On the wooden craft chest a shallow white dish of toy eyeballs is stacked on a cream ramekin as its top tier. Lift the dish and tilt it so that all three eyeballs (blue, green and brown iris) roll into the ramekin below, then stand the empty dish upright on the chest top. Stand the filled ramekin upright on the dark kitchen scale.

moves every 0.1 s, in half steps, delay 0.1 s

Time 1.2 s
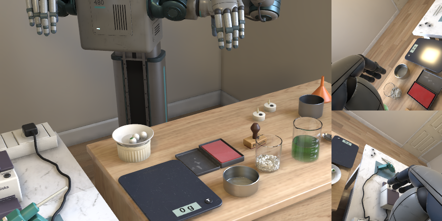C526 R425589558500600500512500401093t515490622i521603619m504605623r487605619l472601598e370542653 L531600547500600501489499599093t515510622i521397619m504395623r487394619l472398598e574599629

hold
Lt500502500i500498499m500499500
Lt500509498i500490495m500494497r500497499l500499500
Lt498518493i500480488m500485491r500491495l499494496
Lt500522487i500476483m500479486r500480487l499489492
Lt501518485i500485486m500481485r500481486l498484485
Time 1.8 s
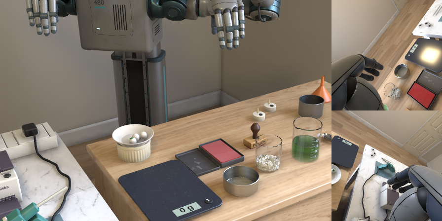C526 R425589558500600500512500401093t515490622i521603619m504605623r487605619l472601598e370542653 L531600547500600501489499599093t514523618i521381611m504384617r487388616l471395596e574599629

Lt500509491m500490491r500486488l498485485
Lt500503495i500498496m500494493r500495494
Lt500501498m500497497r500495495
Lt500500499i500501501m500501500r500499499
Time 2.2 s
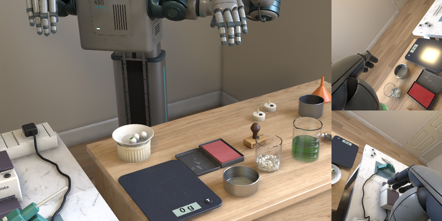C526 R425589558500600500512500401093t515490622i521603619m504605623r487605619l472601598e370542653 L531600547500600501489499599093t515537606i521370600m504369604r487371602l469378580e574599629

L491504498500498500500t500491507i500510509m500511509r500505504l501504505
L481510495500496500500t500494506i500502502m500502502r500505504l501503503
L460518488500494500500t500491506i500504502m500502501r500506505l501504504
L437528482502490501500t500497500i500505504m500504504r500504504l501503503
